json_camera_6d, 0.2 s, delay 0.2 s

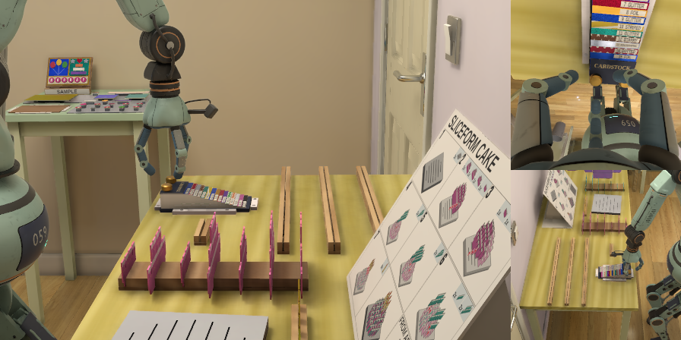R -175 -5 1454, 3 96 27, -49 25 -84, 59, tips 0 -38 147, 32 19 147, -32 19 147. Base. Camera 463, -2 -96 -27
{"arm": {"position": [-0.175, -0.005, 1.454], "rotation": [0.874, 0.108, -0.474, -0.485, 0.250, -0.838], "gripper": 0.059, "thumb": [0.000, -0.038, 0.147], "index": [0.032, 0.019, 0.147], "middle": [-0.032, 0.019, 0.147]}, "base": [0.000, 0.000, 0.000]}

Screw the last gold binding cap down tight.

{"arm": {"position": [-0.165, -0.073, 1.434], "rotation": [0.874, 0.109, -0.474, -0.485, 0.249, -0.838], "gripper": 0.060, "thumb": [0.000, -0.038, 0.147], "index": [0.032, 0.019, 0.147], "middle": [-0.033, 0.019, 0.147]}, "base": [0.000, 0.000, 0.000]}
